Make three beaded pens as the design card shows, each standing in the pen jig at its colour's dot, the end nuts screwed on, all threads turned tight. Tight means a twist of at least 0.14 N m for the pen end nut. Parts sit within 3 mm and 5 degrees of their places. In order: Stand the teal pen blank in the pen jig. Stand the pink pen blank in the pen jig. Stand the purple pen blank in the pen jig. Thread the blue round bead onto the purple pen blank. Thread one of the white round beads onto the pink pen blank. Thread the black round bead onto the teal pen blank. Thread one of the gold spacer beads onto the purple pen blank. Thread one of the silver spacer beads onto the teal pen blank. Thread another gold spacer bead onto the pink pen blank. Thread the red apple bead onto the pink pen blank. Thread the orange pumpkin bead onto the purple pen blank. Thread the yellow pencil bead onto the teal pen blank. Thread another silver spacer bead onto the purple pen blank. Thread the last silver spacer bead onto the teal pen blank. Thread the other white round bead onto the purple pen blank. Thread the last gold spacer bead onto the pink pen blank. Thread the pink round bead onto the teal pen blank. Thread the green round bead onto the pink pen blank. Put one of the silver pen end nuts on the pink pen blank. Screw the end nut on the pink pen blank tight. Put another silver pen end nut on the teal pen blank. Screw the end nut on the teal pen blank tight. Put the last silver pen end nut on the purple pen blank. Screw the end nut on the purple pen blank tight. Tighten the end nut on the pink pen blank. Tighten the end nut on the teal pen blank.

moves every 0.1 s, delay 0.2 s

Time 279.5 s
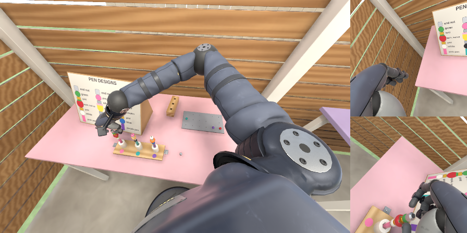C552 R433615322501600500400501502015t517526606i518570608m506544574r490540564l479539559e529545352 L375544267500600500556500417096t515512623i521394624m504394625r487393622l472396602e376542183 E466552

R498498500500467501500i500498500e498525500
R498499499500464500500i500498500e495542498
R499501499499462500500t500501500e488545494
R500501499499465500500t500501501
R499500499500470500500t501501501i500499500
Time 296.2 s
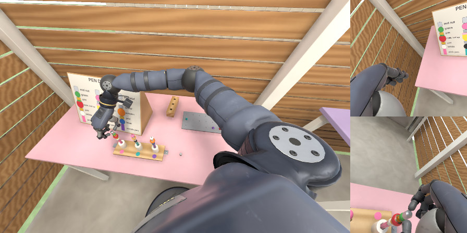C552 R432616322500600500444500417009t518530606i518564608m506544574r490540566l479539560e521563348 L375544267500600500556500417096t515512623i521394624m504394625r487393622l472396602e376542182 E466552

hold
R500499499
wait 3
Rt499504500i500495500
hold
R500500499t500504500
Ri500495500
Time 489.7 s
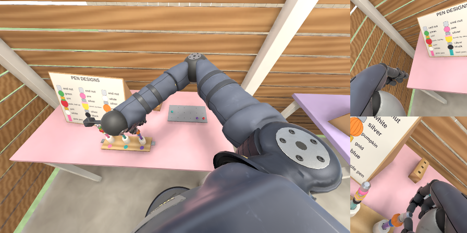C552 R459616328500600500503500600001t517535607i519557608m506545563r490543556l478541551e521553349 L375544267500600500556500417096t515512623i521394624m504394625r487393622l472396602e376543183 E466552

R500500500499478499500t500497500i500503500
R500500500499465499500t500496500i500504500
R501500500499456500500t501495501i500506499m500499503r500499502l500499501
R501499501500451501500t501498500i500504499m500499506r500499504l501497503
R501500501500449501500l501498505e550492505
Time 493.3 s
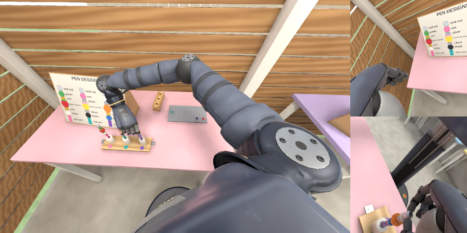C552 R457616327500600500556500417003t517534607i518559608m506544574r490540566l479539559e516553347 L375545267500600500556500417096t515512623i521394624m504394625r487393622l472396602e376543183 E466552

Rt503521486i505479485m500500497r500500497
Rt502523485i505478484m500500497r500500497l501501497
Ri505477484m500500497
R500500501500504500500m500500497r500500497
R500500501500510500500m500500497r500501497l500500498
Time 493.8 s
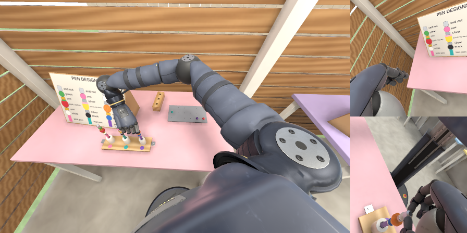C552 R457616327500600499556500417000t518536606i518559608m506544569r490540562l479539555e516553347 L375545267500600500556500417096t515512623i521394624m504394625r487393622l472396602e376543183 E466552

R501500501501518500500
R501500501501525500500t503522484m500500497r500501497l500500498
R501500501500532500500e528500509
R501500501500537501500 Le500500500
R501500501500539501500m500501498r499501499l500501499
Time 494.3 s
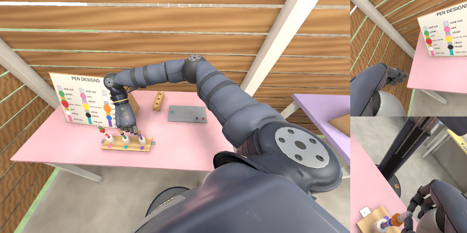C552 R457615327501600500522500402001t516536606i519559608m507544564r490541557l479540552e524553350 L375544267500600500556500417096t515512623i521394624m504394625r487393622l472396602e376543183 E466552

R501500501500540500500
R501501501500540500500
R501501501500540500500t506523484r500502499l500501499e535492504
R501501501500541501500
R501501501501541500500
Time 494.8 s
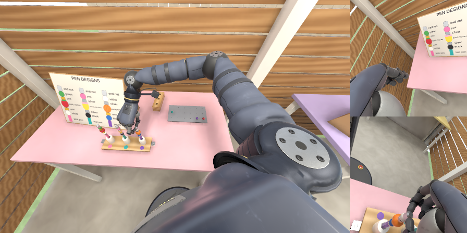C552 R458616328501600500451500413001t514536606i519558608m507545563r490542556l478541551e543551353 L375545267500600500556500417096t515512623i521394624m504394625r487393622l472396602e376543183 E466552

R501500500500538500500
R501500500500533501500e513476498
R500500500500527500500
R500500500500521500500
R500500499500514500500t510523484
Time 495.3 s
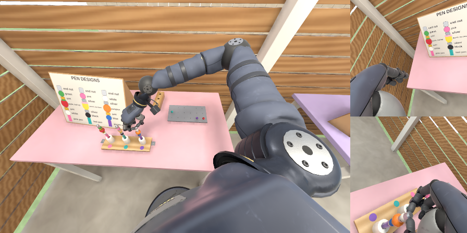C552 R458616328500600500408500460001t513536606i519558608m507545563r490543556l478542550e553541353 L375545267500600500556500417096t515512623i521394624m504394625r487393622l472396602e376543183 E466552

hold
hold
hold
R500500500500506500500
R500500500500513500500
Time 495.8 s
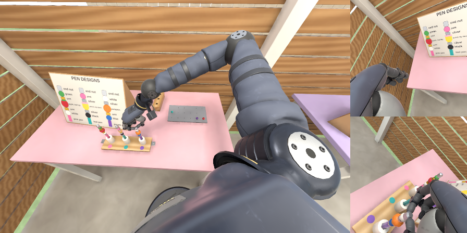C552 R458616328500600499404500472001t513536606i519558608m507545563r490543556l478542550e553538352 L375545267500600500556500417096t515512623i521394624m504394625r487393622l472396602e376543182 E466552

R501501499501520500500
R501501499501524499500
R500501499500522500500
R500500500500517500500
R500500500500510500500
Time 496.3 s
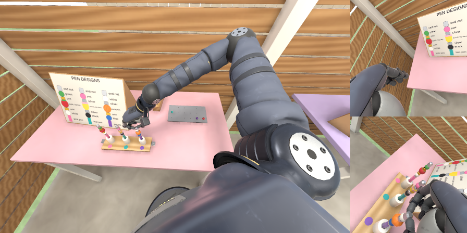C552 R458616328500600500400500501001t514536606i519558608m507545563r490543556l478542550e553536352 L375545267500600500556500417096t515512623i521394624m504394625r487393622l472396602e376543183 E466552

hold
hold
R500500499500506500500e498500500
R500500499500513500500t511524483
R500501499501520499500
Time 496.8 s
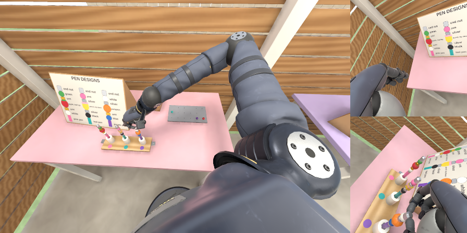C552 R458616328500600499401500516001t514536606i519558608m507545563r490543556l478542550e553539352 L375545267500600500556500417096t515512623i521394624m504394625r487393622l472396602e376543183 E466552

R500500499501524499500
R500500499500522500500
R499500499500517500500
R499500499500510500500
hold
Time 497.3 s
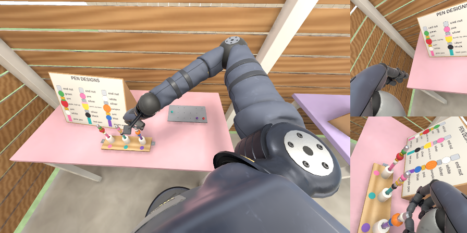C552 R458616328500600499412500547001t515535606i519557608m507545563r490543556l478542550e550542353 L375545267500600500556500417096t515512623i521394624m504394625r487393622l472396602e376543183 E466552

hold
R500500500500500500500
hold
hold
R499500499
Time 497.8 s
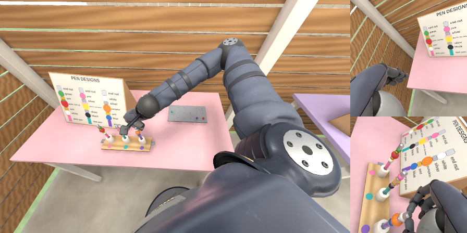C552 R458616329499600499414500552001t515535606i519557608m507545563r490543556l478542550e549543353 L375545267500600500556500417096t515512623i521394624m504394625r487393622l472396602e376543183 E466552

Rt509521487i504481487
Rt504509495i501491495
R499500498501499499500t500499500i500501500
R499500498501492499500t500498500i500502500
R499500498500483499500t500497500i500504500
R499501499500471499500t501496500i500504500e513490499
R500501500500462500500t502495500i500505500m500499504r500498504l500499503e510479497
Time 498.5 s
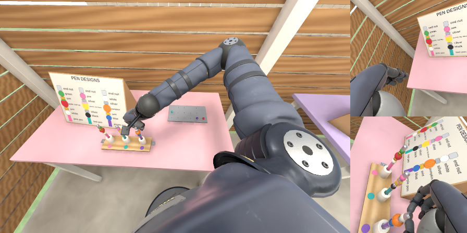C552 R458616328500600500410500545004t514534607i518559608m507545563r490543556l478542550e549543353 L375545267500600500556500417096t515512623i521394624m504394625r487393622l472396602e376543183 E466552

R500500501499463501500t502498500i499503500m500498507r500499503e503474496
R499499501499470501500t502500500m500499508r500498507l501498506
R498499501500474501500m500500507r500500504l501499503
R498499501501475500500m500500505r500500504e501512502
R499499501500472500500t501500500r500500502l500500502e506535505
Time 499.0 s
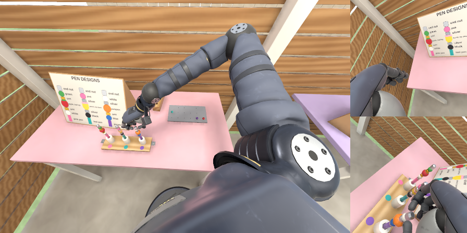C552 R458616328500600500402500482009t517530606i518564608m507544571r490541562l479540556e551533352 L375545267500600500556500417096t515512623i521394624m504394625r487393622l472396602e376543183 E466552

R501501500499469500500r500500502e505544505
R500500500500466501500r500500502e496542503
R499500499500461500500r500500502l500500502
R499500498500458500500r500499501
R498499498500464500500r500499501
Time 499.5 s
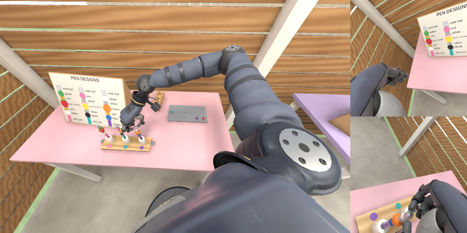C552 R457615328500600500423500436009t518530606i518564608m507543574r490541565l478540558e551548353 L375544267500600500556500417096t515512623i521394624m504394625r487393622l472396602e376543183 E466552

R499500499500474500500
R500500500500487500500
R501500500500496500500
hold
hold
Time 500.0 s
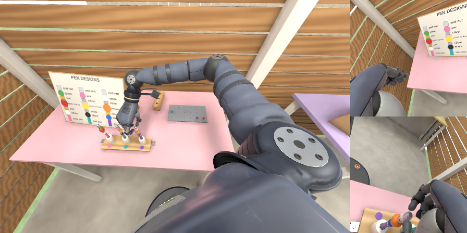C552 R457615328500600500461500408009t518530606i518564608m507543574r490540566l478540559e541555353 L375544267500600500556500417096t515512623i521394624m504394625r487393622l472396602e376543183 E466552

Rt500505500i501495500
hold
Ri501495500
Rt500499500i500495500
R500500500t501502498i501494497
Rt502513492i503486491m500500498r500500497l501500498
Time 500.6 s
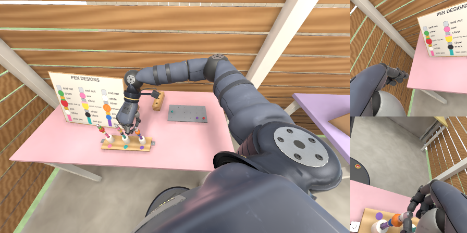C552 R457615327500600500461500408003t517534607i518560608m507543574r490540566l478540559e541555353 L375544267500600500556500417096t515512623i521394624m504394625r487393622l472396602e376543183 E466552

Rt503523485i505481485m500500497
Rt503523485i505480485m500500497r500500497l501501497
Rt503524485i505478485m500500497r500500497
Rm500500497r500500497l501500498
R500500501500502500500t503524484i505478484m500500497l500500498
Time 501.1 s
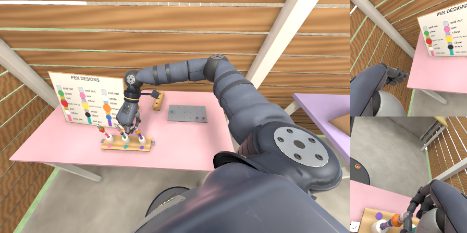C552 R457615327500600500461500408001t518534606i518557607m507543571r490540563l479540557e541555353 L375544267500600500556500417096t515512623i521394624m504394625r487393622l472396602e376543183 E466552

R501500501500508500500m500500497r500500497l500500498e507494501
R501500501500517500500 Le500499500
R502500501501526500500m500500497r500501497l500501498
R502500501501532500500
R502500500500535500500
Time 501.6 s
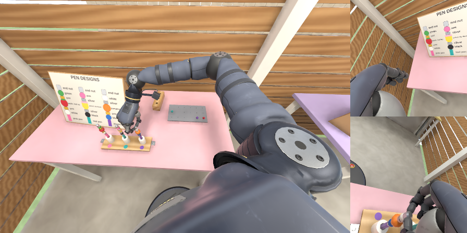C552 R457615328500600499446500416001t518535606i519557608m507543567r490540559l479540554e546552353 L375544267500600500556500417096t515512623i521394624m504394625r487393622l472396602e376543183 E466552

R501500500500534500500i505477483m500501498r500501499l500501498
R501501501500528500500
R501501501500520500500
R500501501500511500500m500501499r499501499
hold
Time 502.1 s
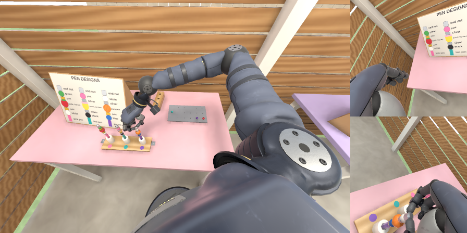C552 R458616328500600500411500455001t513535606i519558608m507544563r490542557l478542551e554547353 L375545267500600500556500417096t515512623i521394624m504394625r487393622l472396602e376543183 E466552

hold
R500500500501501499500
R500500500500506499500
R500501500500513500500t510524483i505478483e500490499
R501501500500520500500 Le500500499
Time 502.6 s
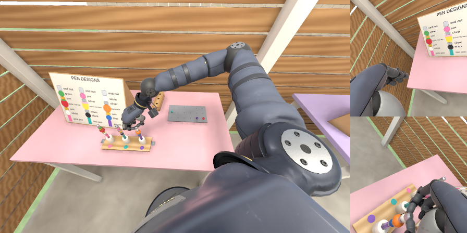C552 R458616328500600500407500464001t512535606i519557608m507545563r490542556l478542551e555546353 L375545267500600500556500417096t515512623i521394624m504394625r487393622l472396602e376543183 E466552

R501501500500524499500
R500501500500522500500
R500501500501517500500
R500500500501509500500
hold
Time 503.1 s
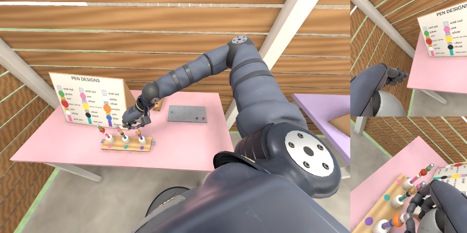C552 R458616328500600499400500500001t512535606i519557608m507545563r490542556l478542551e555543353 L375545267500600500556500417096t515512623i521394624m504394625r487393622l472396602e376543183 E466552

R500501500500501500500
Rt511524482
hold
R500501500500502500500
R500501499500508499500
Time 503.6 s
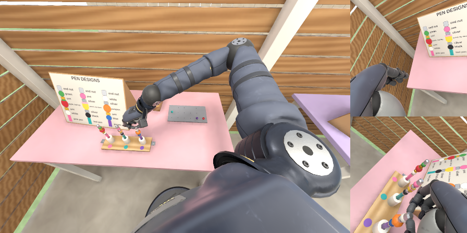C552 R458616328500600500400500505001t513535606i519557608m507545563r490542556l478542551e555543353 L375545267500600500556500417096t515512623i521394624m504394625r487393622l472396602e376543183 E466552

R501501499500514499500
R501501499500517500500
R500500499500517500500
R500500499500511500500
hold
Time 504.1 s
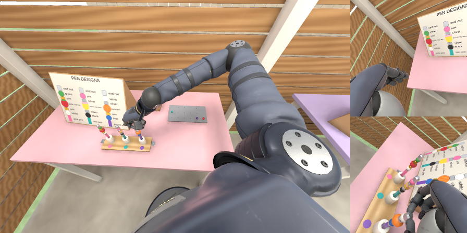C552 R458616328500600500403500524001t513535606i519557608m507545563r490542556l478542551e554546353 L375545267500600500556500417096t515512623i521394624m504394625r487393622l472396602e376543183 E466552

hold
Rt509520488i503483489
Rt503507497i501494497
Rt500499500i500501500
Rt500497500i499502500
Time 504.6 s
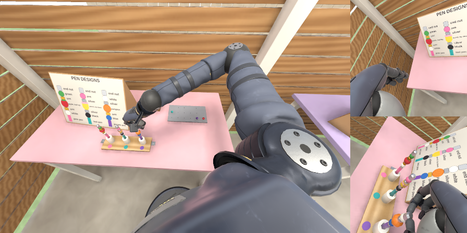C552 R458616328500600499405500530001t513535606i519557608m507545563r490542556l478542551e554547353 L375545267500600500556500417096t515512623i521394624m504394625r487393622l472396602e376543183 E466552

Rt500496500i499504500
Rt501495501i500504500
Rt502493500i499508499m500499505r500500503l500498504
Rt503496500i499506500m500498507r500499504l500499503
Rt503499500m500499508r500498507l501498506
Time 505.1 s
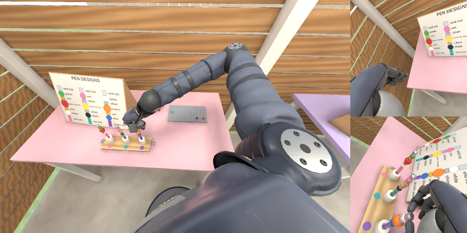C552 R458616328500600499405500530008t513530607i518561608m507545563r490542556l478542551e553547353 L375545267500600500556500417096t515512623i521394624m504394625r487393622l472396602e376543183 E466552

Rt503501500m500500506r500499504l500500503
Rm500500505r500501504l500500503
R500496500i500499500r500500502l500500502
R500492500r500500502
R500485500
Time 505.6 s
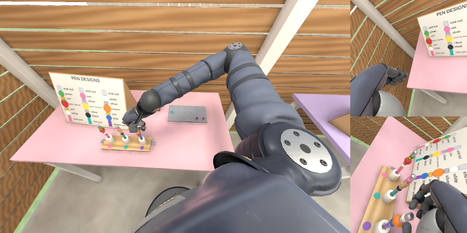C552 R458616328500600499405500530012t517528607i517567608m507543573r490541563l478540557e553546353 L375545267500600500556500417096t515512623i521394624m504394625r487393622l472396602e376543183 E466552

R500482500r500499501l501500501
R500487500r500499501
hold
Rr500500501l500499501
hold
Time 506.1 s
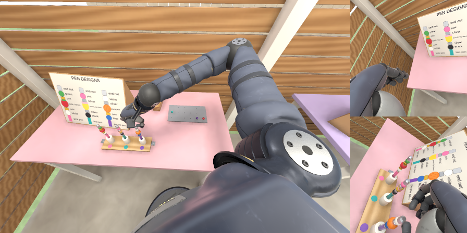C552 R458609328500600500405500530012t517528607i517566608m507543574r490540565l479540559e554543353 L375545267500600500556500417096t515512623i521394624m504394625r487393622l472396602e376543183 E466552

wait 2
R497500500500498500500t500501500i500499500
R493500500500494500500
R488500501500489500500
R484500501500486500500e489492500
R482500501500484500500e486493500
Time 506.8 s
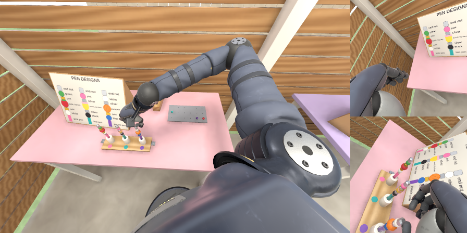C552 R456609328500600500403500524011t517529607i517565608m507543574r490540566l478539560e552543353 L375545267500600500556500417096t515512623i521394624m504394625r487393622l472396602e376543183 E466552

R480499501500483500500e485494500
R480500501500482500500
R480500502500482500500
R480499502500482501500
R480500501500482501500
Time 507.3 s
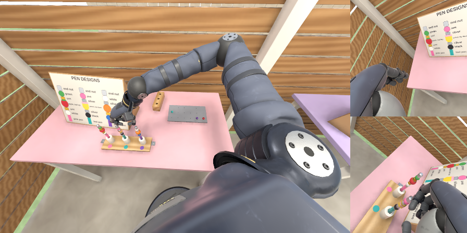C552 R446609329501600500400501493011t517529607i517565608m507543574r490540566l478539560e543540353 L375545267500600500556500417096t515512623i521394624m504394625r487393622l472396602e376543183 E466552

R480500501500482500500
R480500501500482500500
R480500501500482501500
R480500501500482501500
R480500501501483500500
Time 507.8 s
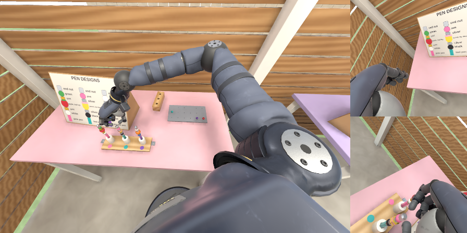C552 R436609329501600499407501464010t517529607i517565608m507543574r490540566l478539560e534546352 L375545267500600500556500417096t515512623i521394624m504394625r487393622l472396602e376543183 E466552

R480500501501483500500
R480500501500482500500e469510490
R480500501500482500500e467508488
R480500501500482500500e467507485
R481500501500482500500e466507483
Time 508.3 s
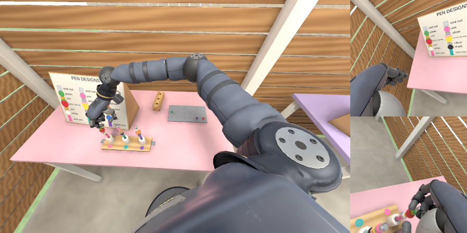C552 R425609330501600500423500436010t517529607i517565608m507543574r490540566l478539560e520554349 L375545267500600500556500417096t515512623i521394624m504394625r487393622l472396602e376543183 E466552

R481499502501483501500e466505481
R483500501501485501500e467502481
R487499501500489500500
R492500501500493500500
R496499500500496500500
